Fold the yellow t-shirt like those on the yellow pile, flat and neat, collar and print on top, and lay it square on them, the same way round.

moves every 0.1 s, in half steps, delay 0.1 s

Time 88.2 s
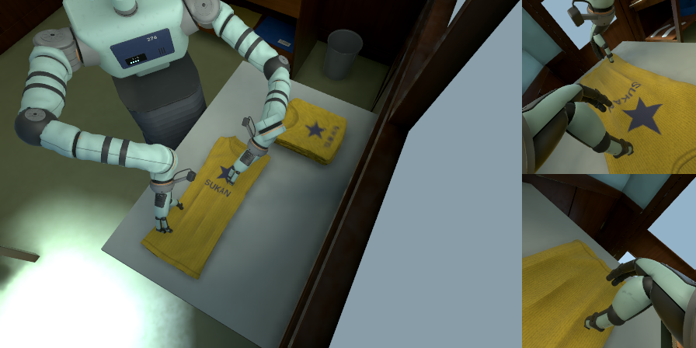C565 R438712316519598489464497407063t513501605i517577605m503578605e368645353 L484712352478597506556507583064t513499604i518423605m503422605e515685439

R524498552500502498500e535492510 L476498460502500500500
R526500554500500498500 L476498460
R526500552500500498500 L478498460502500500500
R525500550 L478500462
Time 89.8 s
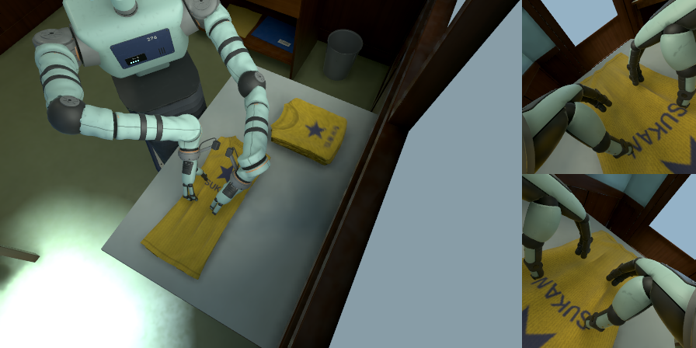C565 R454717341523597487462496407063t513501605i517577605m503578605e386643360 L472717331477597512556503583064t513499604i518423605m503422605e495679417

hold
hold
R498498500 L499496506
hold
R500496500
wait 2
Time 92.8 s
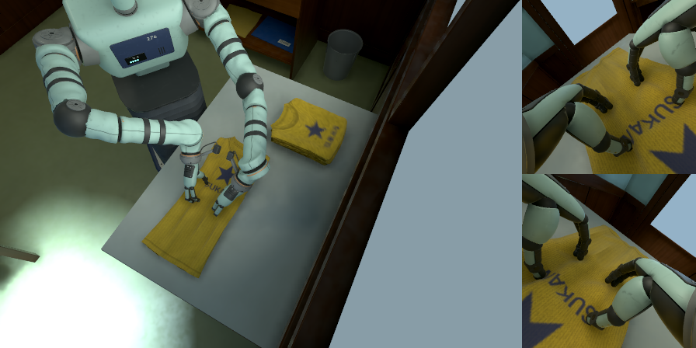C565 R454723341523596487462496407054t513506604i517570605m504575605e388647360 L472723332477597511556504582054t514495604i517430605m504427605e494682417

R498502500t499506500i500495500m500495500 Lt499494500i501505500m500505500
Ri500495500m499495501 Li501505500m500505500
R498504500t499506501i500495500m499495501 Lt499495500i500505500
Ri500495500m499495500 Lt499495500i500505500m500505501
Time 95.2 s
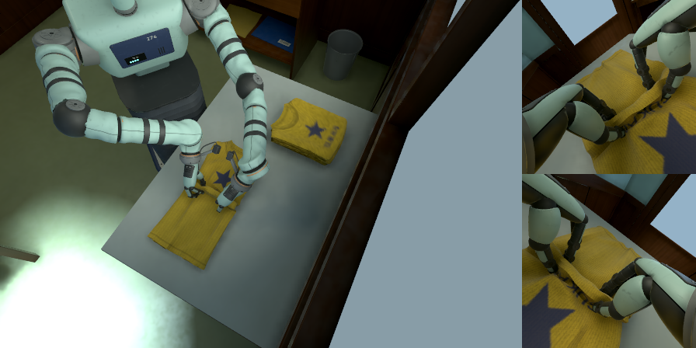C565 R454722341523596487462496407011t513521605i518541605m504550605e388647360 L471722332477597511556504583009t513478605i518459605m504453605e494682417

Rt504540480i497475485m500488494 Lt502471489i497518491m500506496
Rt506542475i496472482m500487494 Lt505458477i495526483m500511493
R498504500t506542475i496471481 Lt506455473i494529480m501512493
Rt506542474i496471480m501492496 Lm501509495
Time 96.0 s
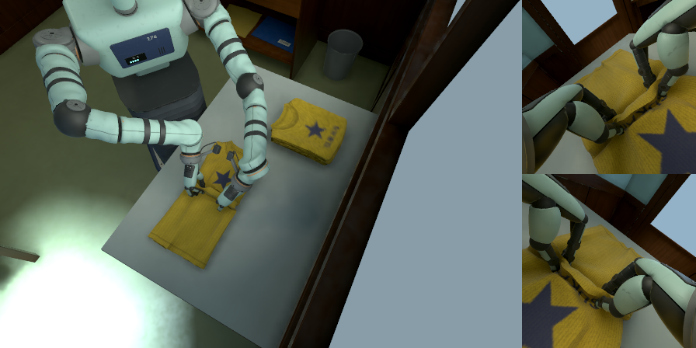C565 R454723341523596487462496407002t513527604i518541605m502543602e388647360 L472723332477597512556504583002t514474605i518459605m504459603e494682417

hold
Lt506455473
hold
R498506500 Lt506455472
Lm502510494
R498504500
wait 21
R498500502 L498498504
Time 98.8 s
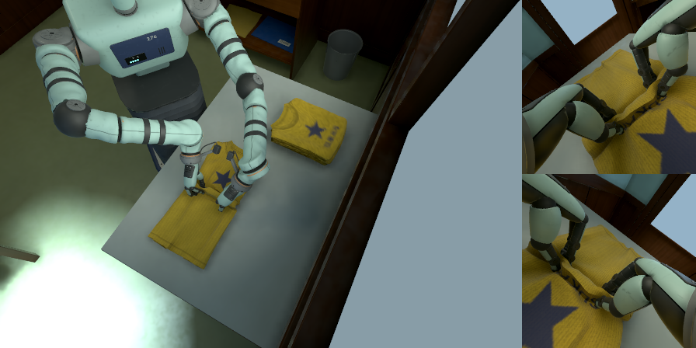C565 R454723341523596487462496407002t513527604i518541605m502543603e388647360 L472723332477597512556504583002t514473605i518459605m503459603e494682417

R501492506 L501492506
R503484508 L503482510
R503472512500502500500 L503470514
R504462516 L504462518
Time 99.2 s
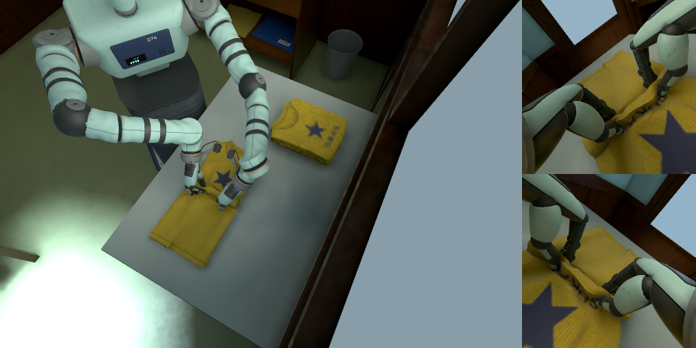C565 R454721342523597487462497408001t513528604i518542605m501543603e388646360 L472720333477597512556503583002t514473605i519458605m503459603e495682418

R506458519 L506458521
R508454521 L508454521
R510452521 L510452523
R510452523502500502500 L510450523
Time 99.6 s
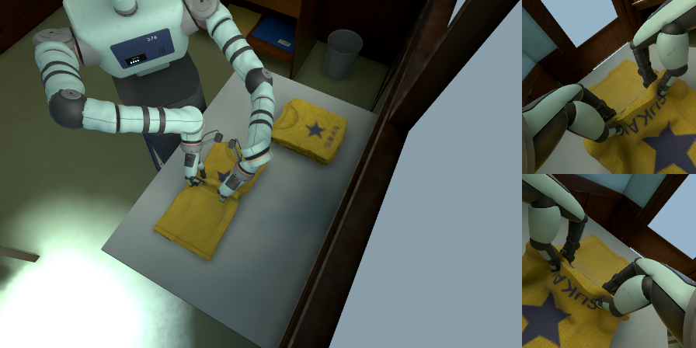C565 R456712346523596487462496408001t513528604i518542605m501543603e389640362 L474711336477597511556504583002t514473605i519458605m503459603e501681422

R510450523 L510450523
R509450523 L509450525
R509452523 L509450525
R510452523 L510450523
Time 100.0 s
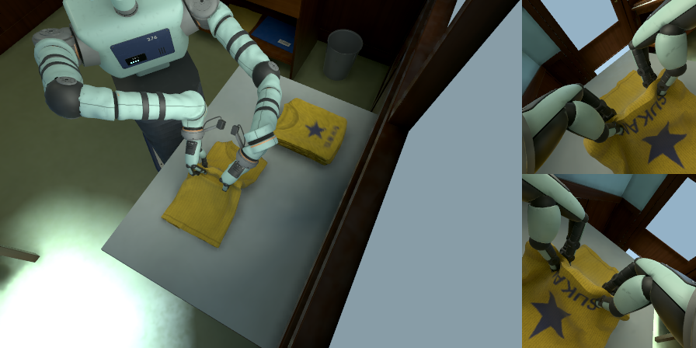C565 R459701351522597488462497408001t513528604i518542605m501543603e390632365 L477701342477597511556504583002t514473605i519458605m503459603e507677425

R510450523 L510452523
R510450523500498500500 L509450523502498500500
R509450523 L509450523
R509450523e507484513 L509450523
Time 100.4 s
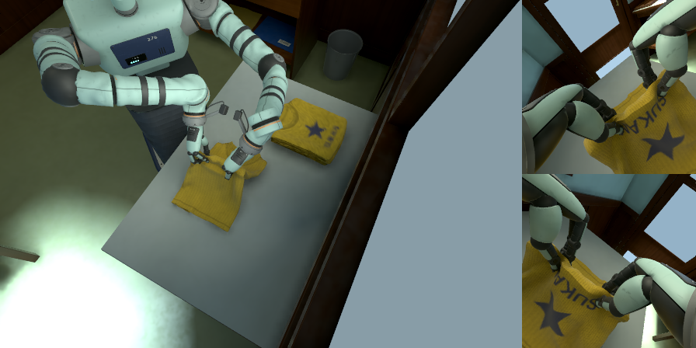C565 R462691356522597488462497407001t513528604i518542605m501543603e392626368 L480690346477597512555503583002t514473605i519458605m503459603e511673428

R508450521 L509450523
R508450519 L508450521
R508450519500498500500 L510448521500498500500
R506450519500494500500 L508448521500496500500
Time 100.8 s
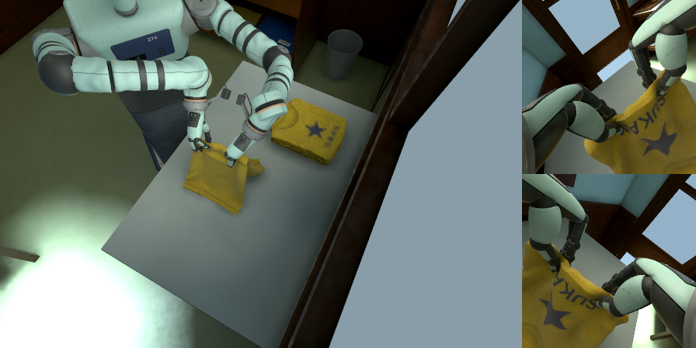C565 R464680360522597488463497407001t513528604i518542605m501543603e392620372 L482680351477597512555503583002t514473605i519458605m503459603e515667431

R506448517500492500500 L506448521500494500500
R503450514500494500500 L506452519500492500500
R503456510500494498500 L506454517500492500500
R503462510500494498500 L506460515500494500500
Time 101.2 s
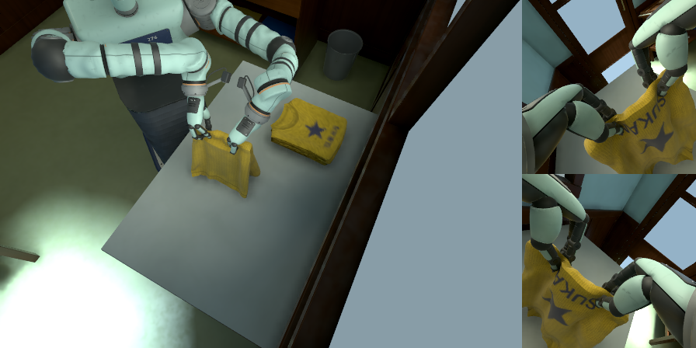C565 R466670364523597489467497406001t513528604i518542606m501543603e392614376 L484670355476597510551504586002t513473605i519458605m503459603e518662434

R501468508500494500500 L503468512502496500500
R499476506500496500500 L501476508502496500500
R498482504500496500500 L501482506
hold
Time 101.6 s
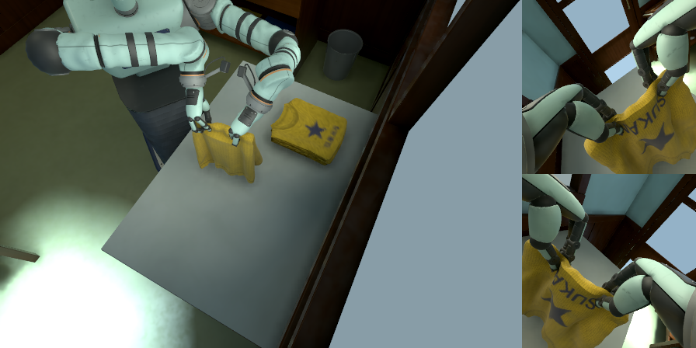C565 R466664365523597490471497404001t513528604i518542606m501543603e391611377 L486664357476597510548503588002t513473605i519458605m503459603e519657436

hold
hold
hold
hold
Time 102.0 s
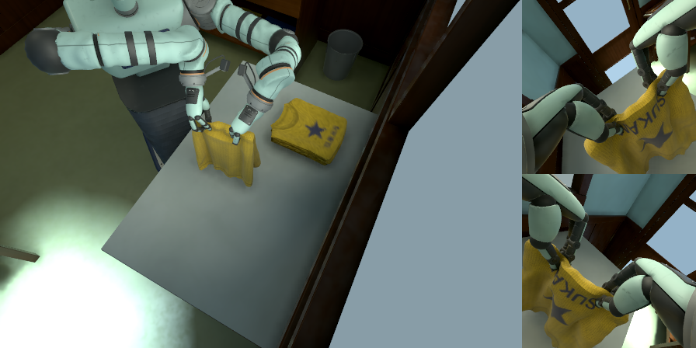C565 R467664365523597490472497404001t513528604i518542606m501543603e390611378 L486663357476597510548503588002t513473605i519458605m503459603e519657436

R496496500 L494496501
hold
hold
hold
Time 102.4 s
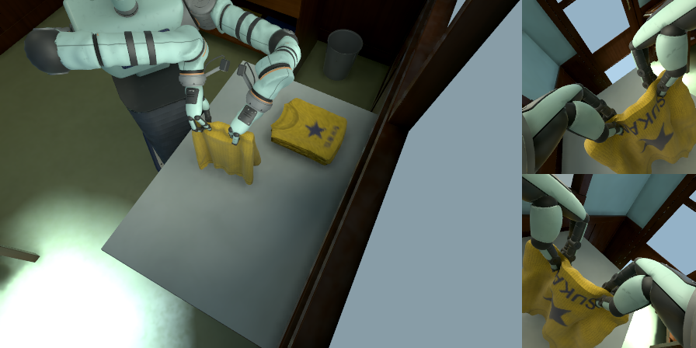C565 R467663365523597490472497404001t513528604i518542606m501543603e390611378 L485663357476597510548503588002t513473605i519458605m503459603e519657436

hold
hold
hold
hold
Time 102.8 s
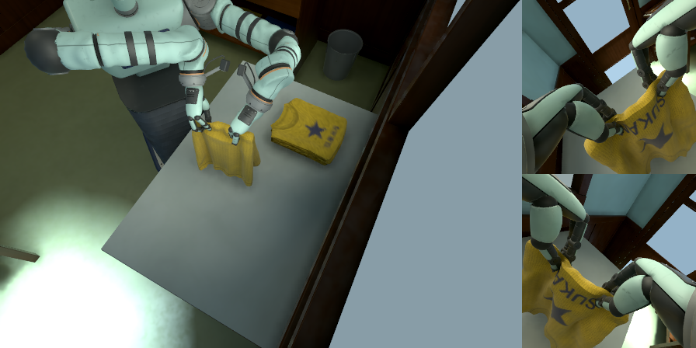C565 R467664365523597490472497404001t513528604i518542606m501543603e390611378 L485663357476597510548503588002t513473605i519458605m503459603e519657436

hold
hold
hold
hold
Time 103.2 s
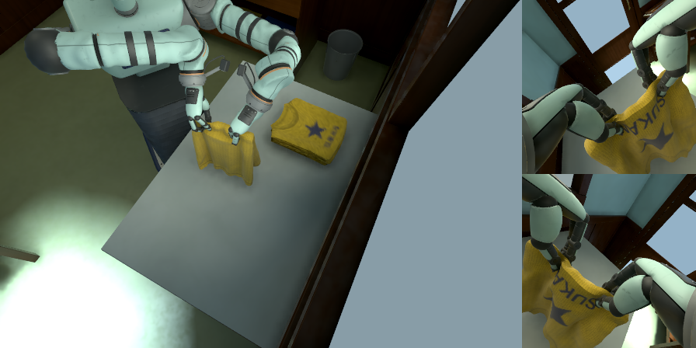C565 R467664365523597490472497404001t513528604i518542606m501543603e390611378 L485663357476597510548503588002t513473605i519458605m503459603e519657436

hold
hold
hold
hold
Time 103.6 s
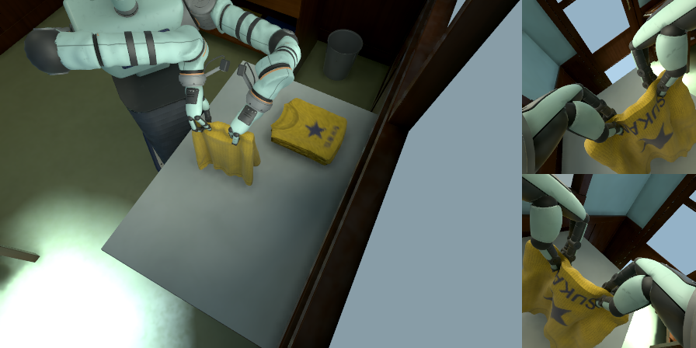C565 R467664365523597490472497404001t513528604i518542606m501543603e390611378 L485663357476597510548503588002t513473605i519458605m503459603e519657436

hold
R490496501498496498500 L494496503498496500500
R486494499498492498500 L490496505498490502500
R480492498500488500500 L485494508498486502500
R474492497500482500500 L479492510500482500500
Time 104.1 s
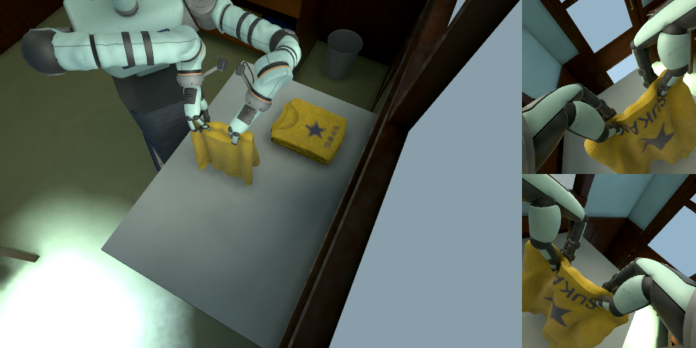C565 R465663365524596490474496403001t513528604i518542606m501543603e388610376 L485663358475596508544504590002t513473605i519458605m503459603e520657437

R465492496500476500500 L473492513500476500500
R463492494500472500500 L469490513500474500500
R461492496500472500500 L468490518500472500500
R461492496500474500500 L466492520500472500500
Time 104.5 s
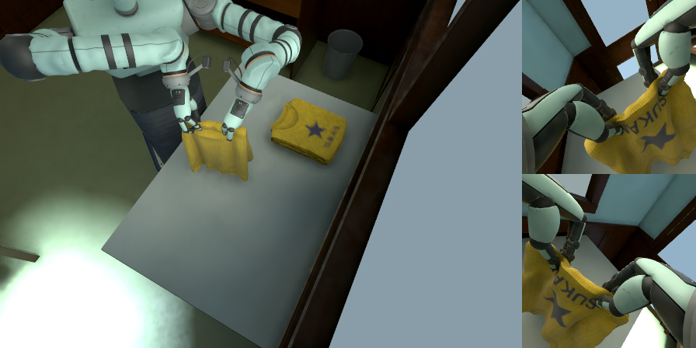C565 R459662364526596494491496400001t514528604i518542606m501543603e378609371 L480662360474596504529504596002t513473605i519458605m503459603e522656440

R464492500500474500500e447516471 L466494522500474500500
R466492502502474500500 L468492522500476500500
R468496503502474500500 L468494523502476500500
R468496505500476500500 L467494526502476500500
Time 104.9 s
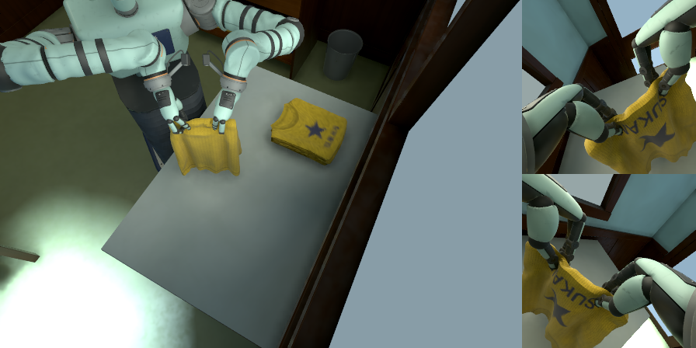C565 R452661364527596499512496401001t515528604i518542606m501543603e366611366 L473661364474597498509505600002t512473605i519458605m502459603e524652444

R467496508500476502500 L467494526500476500500
R467494508500476502500 L467494526500476500500
R469494507500478500500 L465496528500476500500
R469496507502478500500 L465496526500478500500
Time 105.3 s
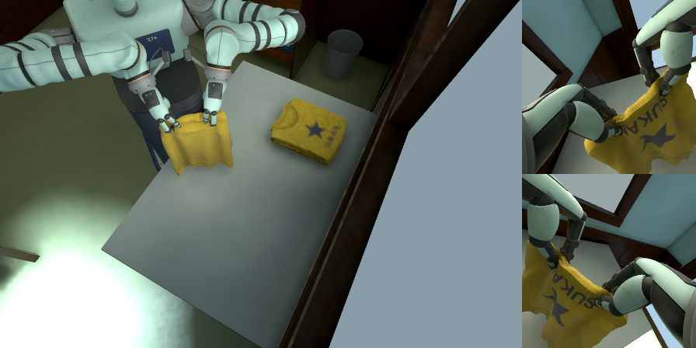C565 R445661365526596504530496405001t515528604i518542606m502542603e355614363 L466661369475597493490504599002t511473604i519459605m502458604e524647445

R469498509502478500500 L465494526500478500500
R469498509500478500500 L463494526502478500500
R473496509500482500500 L466496524502482500500
R477496509500486500500 L472496519500486500500
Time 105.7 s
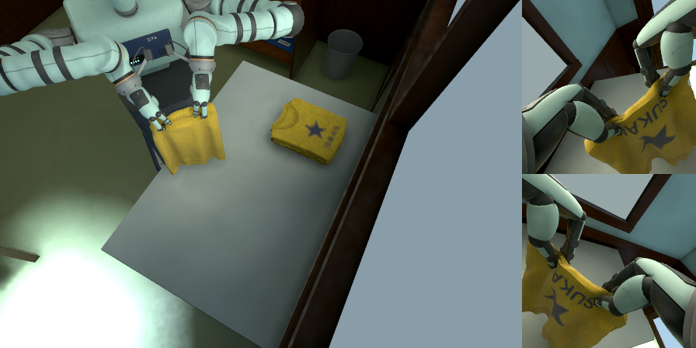C565 R438661367525596508545496411001t515528604i518542606m502542603e345616362 L458661374476597489473504596002t510473604i519459605m502457604e522640443

R485496508500490502500t504542473 L480496516500490500500
R489498507500492502500 L487498511500494500500
hold
hold
